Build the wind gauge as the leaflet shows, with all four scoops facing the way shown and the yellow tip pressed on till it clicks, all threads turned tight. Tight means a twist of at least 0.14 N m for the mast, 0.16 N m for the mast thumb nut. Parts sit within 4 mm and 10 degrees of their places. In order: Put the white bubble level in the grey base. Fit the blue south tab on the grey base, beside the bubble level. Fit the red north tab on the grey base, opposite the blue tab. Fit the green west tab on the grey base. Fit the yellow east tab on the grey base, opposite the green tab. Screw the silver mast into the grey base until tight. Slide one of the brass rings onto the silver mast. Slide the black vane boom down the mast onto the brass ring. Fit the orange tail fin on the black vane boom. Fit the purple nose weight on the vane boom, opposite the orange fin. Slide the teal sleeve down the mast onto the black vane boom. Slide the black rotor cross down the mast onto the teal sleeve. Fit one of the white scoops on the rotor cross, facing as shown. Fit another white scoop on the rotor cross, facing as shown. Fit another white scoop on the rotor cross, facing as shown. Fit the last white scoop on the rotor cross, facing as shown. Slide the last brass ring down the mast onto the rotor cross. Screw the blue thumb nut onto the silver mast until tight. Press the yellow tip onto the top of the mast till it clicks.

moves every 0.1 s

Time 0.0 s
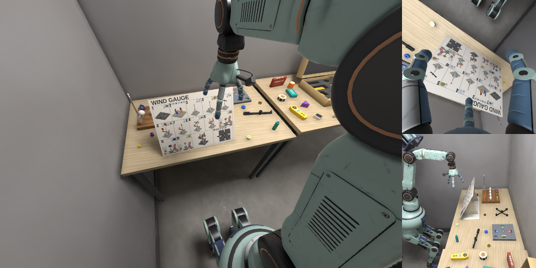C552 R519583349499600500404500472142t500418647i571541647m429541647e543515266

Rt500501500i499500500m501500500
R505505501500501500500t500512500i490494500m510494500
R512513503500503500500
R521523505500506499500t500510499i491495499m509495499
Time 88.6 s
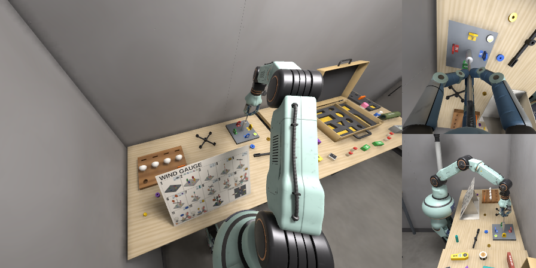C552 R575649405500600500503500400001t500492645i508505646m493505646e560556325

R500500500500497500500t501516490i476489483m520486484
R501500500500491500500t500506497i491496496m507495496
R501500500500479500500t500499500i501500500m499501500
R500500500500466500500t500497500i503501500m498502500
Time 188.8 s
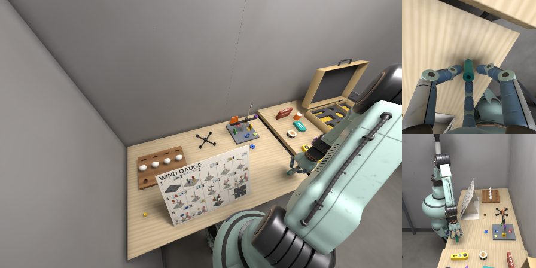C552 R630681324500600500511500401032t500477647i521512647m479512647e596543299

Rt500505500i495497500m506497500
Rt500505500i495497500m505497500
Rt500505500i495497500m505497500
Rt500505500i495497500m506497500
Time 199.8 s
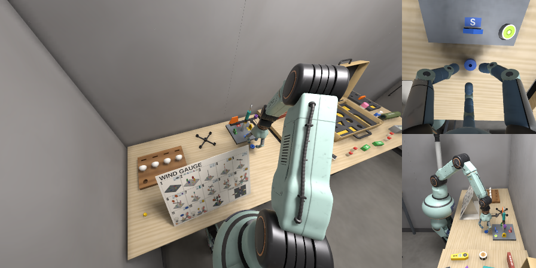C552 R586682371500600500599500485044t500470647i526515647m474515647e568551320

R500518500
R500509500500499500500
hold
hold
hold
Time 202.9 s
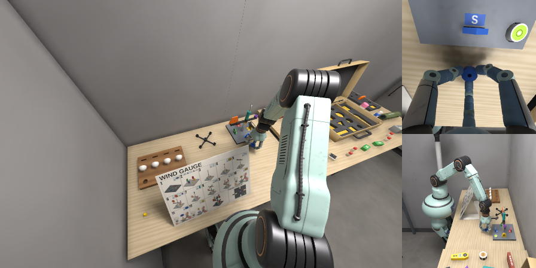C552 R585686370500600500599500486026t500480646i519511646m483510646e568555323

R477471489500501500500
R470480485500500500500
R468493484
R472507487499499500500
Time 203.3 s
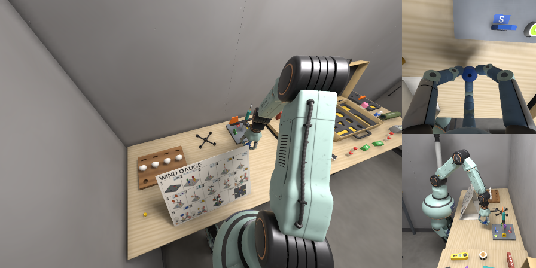C552 R572680364501600500599499486026t500480646i519511646m483510646e561545317

R479516491
R489517495
R496513498
R500508499
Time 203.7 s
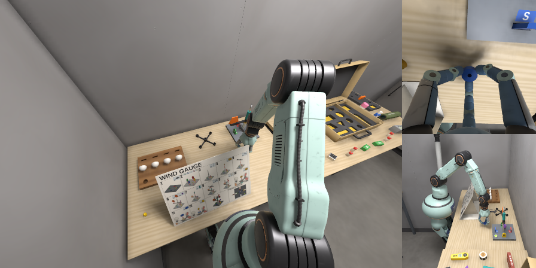C552 R568686362501600499599499486026t500480646i519511646m483510646e558548320

hold
hold
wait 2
R500501500
R500504500
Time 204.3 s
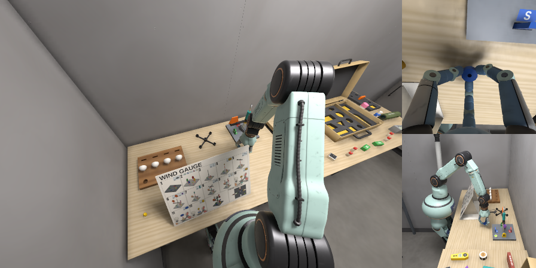C552 R568687362500600499599499486026t500480646i519511646m483510646e558549320

R500506500
R500506500i487491494m513493494
R500505500
R500505500
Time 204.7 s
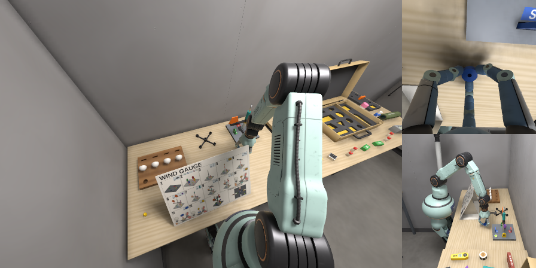C552 R568689362500600499599499486026t500480646i520510646m483510646e559551322

R500506500t500507497i491494495m508495496
R500506500
R500505500
R500504500i490495496
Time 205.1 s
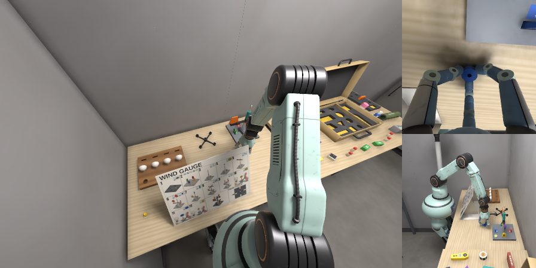C552 R568692362500600499599499486026t500479646i520510646m483510646e559553323

R500503500
R500503500
R500503500
R500500500i490494496m509494496
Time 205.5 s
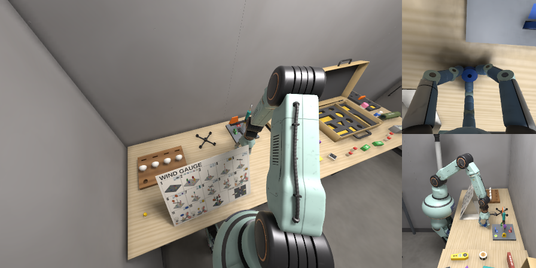C552 R568692362500600499599499486026t500480646i520511646m483510646e559553323

Rt500508497m510493496
Ri489493495
hold
Rm510494495
hold
Rt500506497i492495496m508495496
Rt500502499i497498499m503498499
R500500500t500499500i501500500m499500500
Rt500497500i503502500m497501500
Rt500496500i503502500m496502500
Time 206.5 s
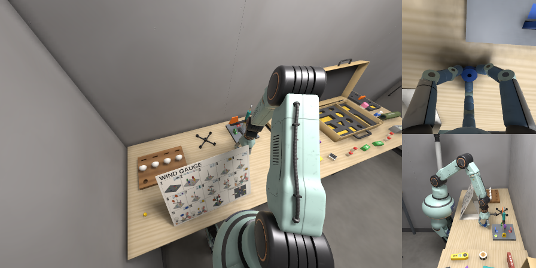C552 R568692362500600499599499486030t500477646i521512646m481511647e559553323

Rm497502500
Rt500498500i500501500m497502500
Rt500499500i500501500
Rt500499500
hold
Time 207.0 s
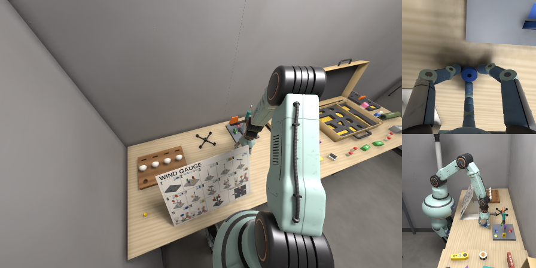C552 R568692362500600499599499486037t500474646i523513646m477513647e559553323

R500498500
R499489500500499500500
R497479501500497500500
R487471504500490501500
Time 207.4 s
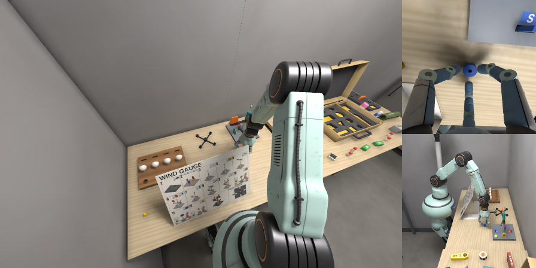C552 R567686363500600500600500490037t500474646i523514646m477513647e558550321

R474468507500481501500
R459470512500473501500
R450475516500467501500
R445482519500463501500
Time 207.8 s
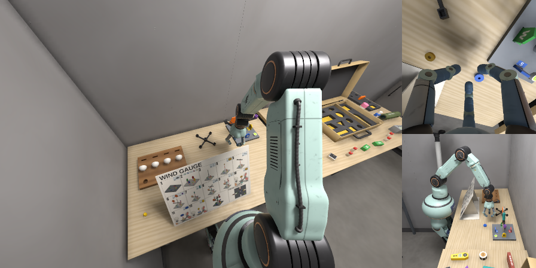C552 R551675367499600500596501527037t500474646i523514646m477513647e549543316

R443488521500460500500
R444495523500461500500
R444501523500462500500
R444507523500464500500
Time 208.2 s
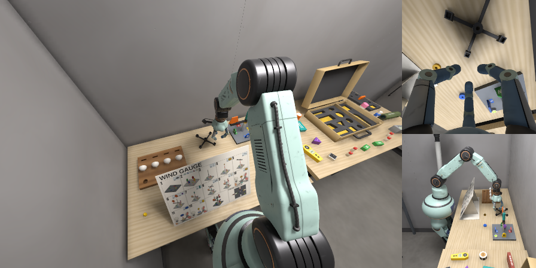C552 R523672378501600500559500581037t500474646i523514646m477513647e536547318

R447513522500468501500
R459519517500475501500
R472524511501482501500
R485522506501490501500
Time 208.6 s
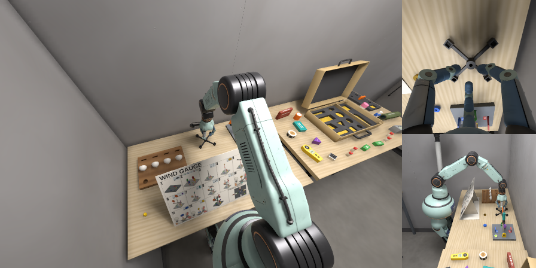C552 R508679384500600500530500595037t500474646i523514646m477513647e526558323

R495517502
R500509500
R501503500500500500500
R501500500
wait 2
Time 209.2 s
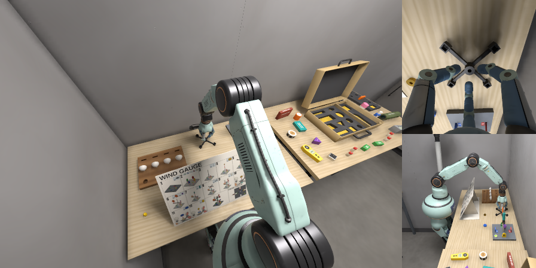C552 R507684385500600500527500596037t500474646i523514646m477513647e525562325

hold
R502507501
R503514501500501500500
R502515501
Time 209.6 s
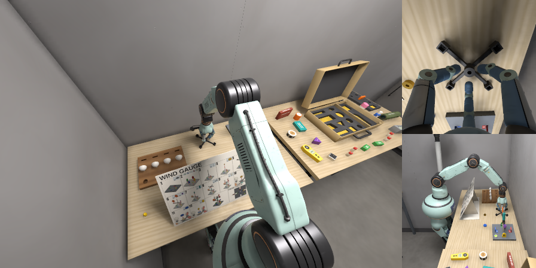C552 R507688385500600500528500596037t500474646i523514646m477513647e525564326

R501512500
R500506500
hold
hold
Rt500504500i497498500m504498500
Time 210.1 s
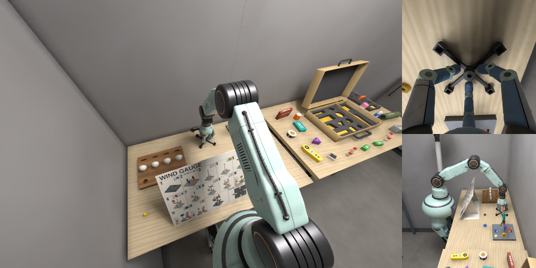C552 R507690385500600500528500596037t500474646i523514646m477513647e525566327

hold
Rt500504500i497498500m504498500
Rt500504500i497498500m504498500
Rt500504500i497498500m504498500
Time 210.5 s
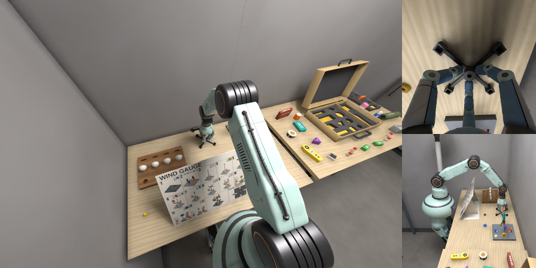C552 R507690385500600500528500596027t500479646i519511646m482510647e525566327

Rt500504500i497498500m504498500
Rt500504500i496498500m504497500
Rt500504500i496498500m504497500
Rt500499500i499500500m501499499
Rt500504498i495497497m507496496
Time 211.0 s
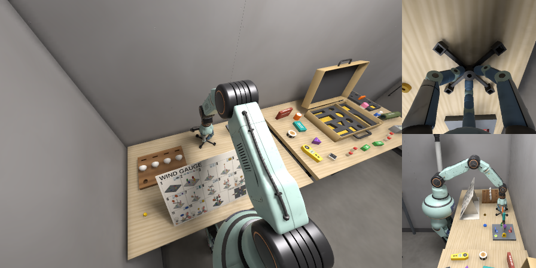C552 R507690385500600500528500596021t500482647i517510647m485509647e525566327

Rt500508496i490494494m512494493
Rt500511495i487492493m514492492
Ri488493494m513493493
hold
hold
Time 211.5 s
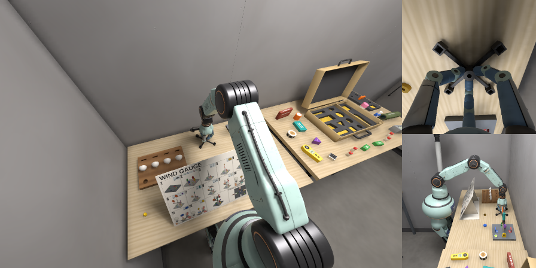C552 R507690385500600500528500596018t500483646i516509646m486508646e525566327

R500490500
R502479501500501500500
R508467503500503500500
R515459504500505500500
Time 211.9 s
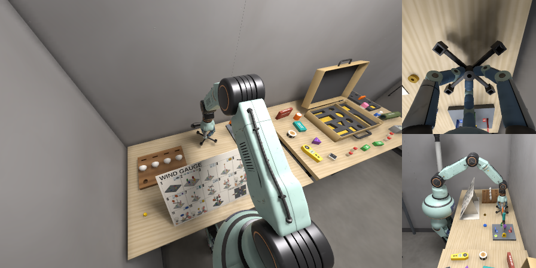C552 R510679386500600500531500595018t500483646i516509646m486508646e526560325

R522452506500507500500
R528449508500510499500
R531449509500511499500
R533450510500511500500
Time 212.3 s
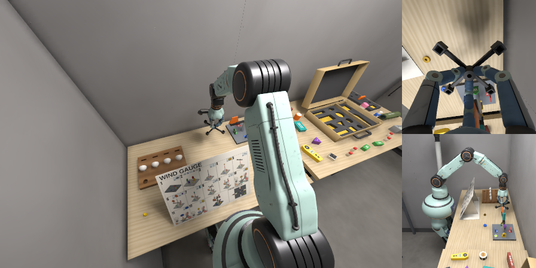C552 R522657389500600501544499590018t500483646i516509646m486508646e534548319

R534451510499512500500
R535452510499512500500
R536452511500512500500
R536453511500512500500
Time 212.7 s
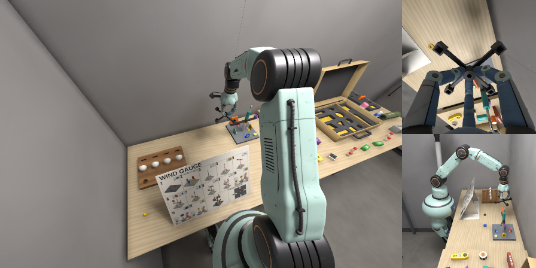C552 R538636394500600500560500580018t500483646i516509646m486508646e542541314

R537455511499512500500
R539456512499513500500
R542458513500513499500
R544463513500512499500m512492494
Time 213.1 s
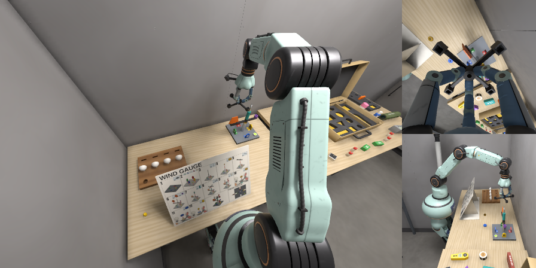C552 R553619398499600500573501569018t500483646i516509646m486508646e550540313

R544474513500511500500
R543486513500511500500
R536502510500508499500
R526514507500506499500
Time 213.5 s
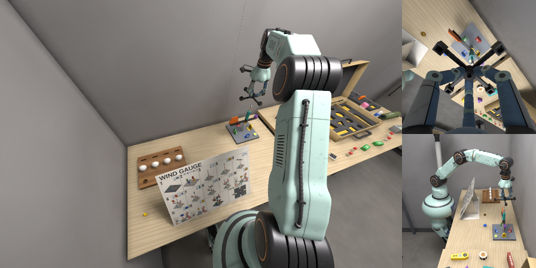C552 R572613403499600499583501556018t500483646i516509646m486508646e558546318

R514517504
R504514501
R501509500
hold
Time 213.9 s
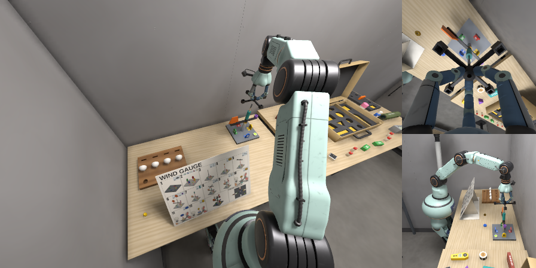C552 R575618404500600500584500555018t500483646i516509646m486508646e560548320

R500500500
hold
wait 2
R499502500500501499500
R499505499499501499500
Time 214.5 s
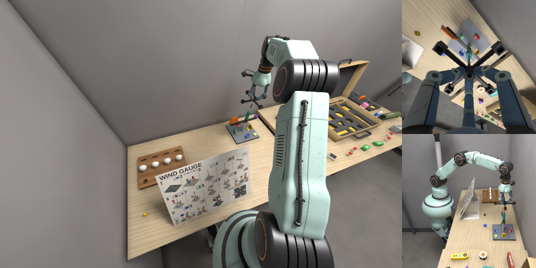C552 R575618404500600500584500554018t500483646i516509646m486508646e560548320

R499506499
R500506500
R500505500
R500505500
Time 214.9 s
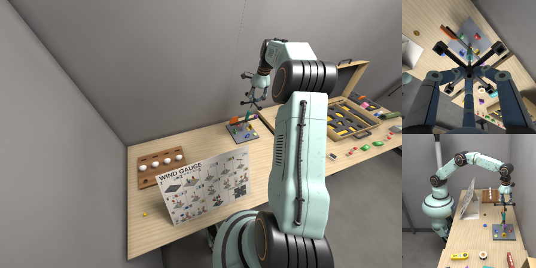C552 R575621404501600499584500554018t500483646i516509646m486508646e560549320

R500505500
R500506500
R500506500
R500505500
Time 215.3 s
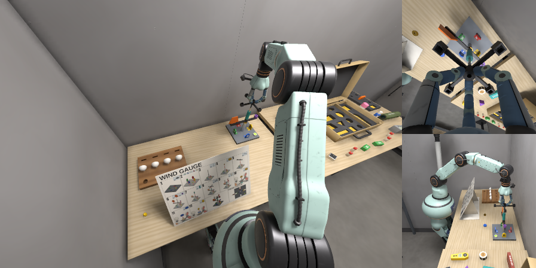C552 R575624404501600499584500554018t500483646i516509646m486508646e560549320

R500505500
R500505500
R500504500
R499504500
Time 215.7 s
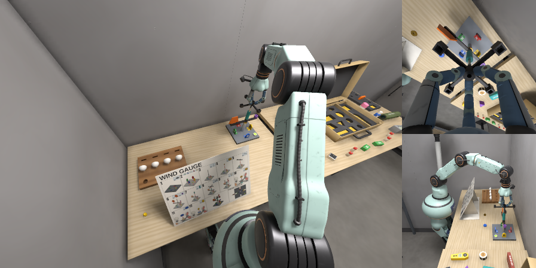C552 R575626404501600499584500554018t500483646i516509646m486508646e560550321

R499504500
R500503500
hold
hold
hold
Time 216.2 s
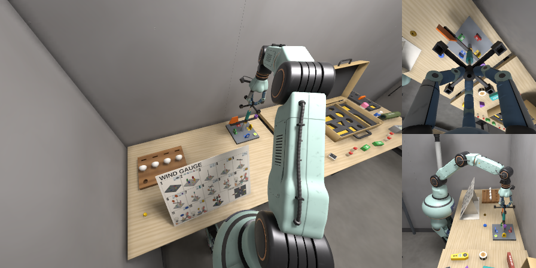C552 R575627404501600499584500554018t500483646i516509646m486508646e560550321

R500509500
R500519500
R500524500
R500522500
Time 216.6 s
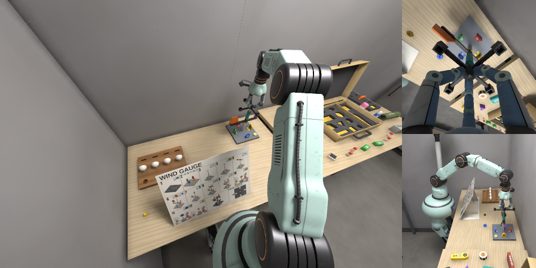C552 R575632404501600499584500554018t500483646i516509646m486508646e560551322

R500517500
R500511500
hold
hold
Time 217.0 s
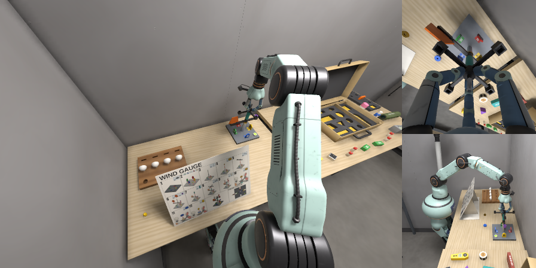C552 R575639404501600499584500554018t500483646i516509646m486508646e560553323

R500500499
hold
hold
Rt500508497i491494496m509494496
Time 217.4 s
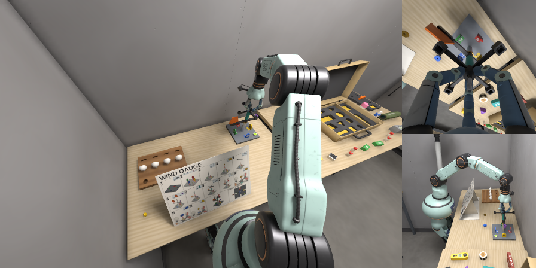C552 R575639404501600499584500554018t500483646i516509646m486508646e560553323

Rt500503499i497498499m503498499
R500499500t500499500i501501500m499500500
Rt500497500i503502500m497501500
Rt500495500i504502500m496502500
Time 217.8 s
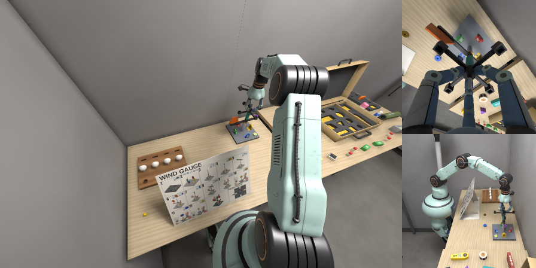C552 R575639404501600499584500554023t500481646i518510646m483509647e560553323

Rt500490500i508504500m491506499
Rt500492500i505503500m493505500
hold
Ri501501500
hold
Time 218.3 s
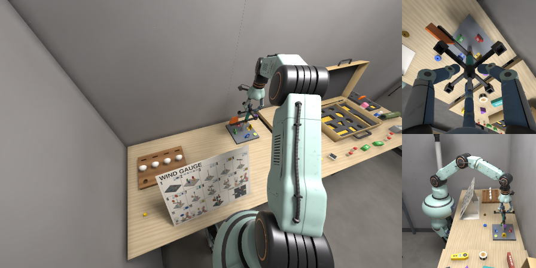C552 R575639404501600499584500554039t500472646i524514646m476514647e560553323

R500498500
R500489500
R500479500
R500473500
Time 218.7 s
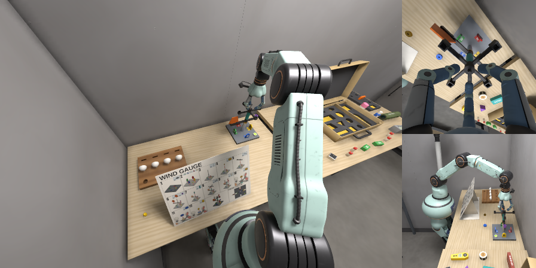C552 R575633404501600499584500554040t500472646i524514646m476514647e560551322

R499470500500499500500
R494471498499493500500
R487474495499485500500
R473481489499475501500
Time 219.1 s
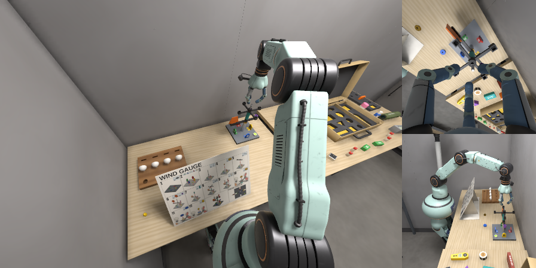C552 R570621402501600499574500567040t500472646i524514646m476514647e558547319

R460490483498466502500
R452499480498460502500
R450507478497456503500
R452512478496454504500
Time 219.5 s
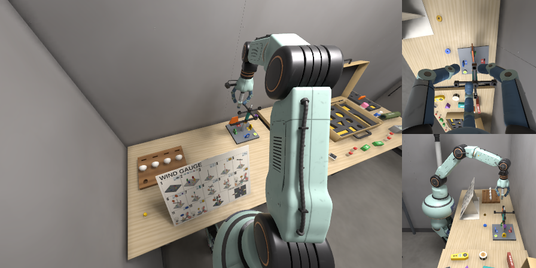C552 R550621393499600495520505598040t500472646i524514646m476514647e549539313

R454515478496454504500
R457515478497455504500
R458515478496455505500
R460515478496454505500
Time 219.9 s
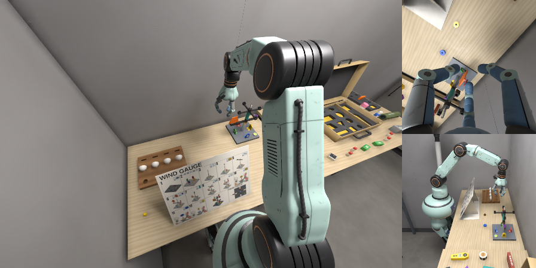C552 R533627384499600490461509592040t500472646i524514646m476514647e541536309

R462515480496454506500
R462515480496454506500
R463516479496455506500
R464516479495454507500
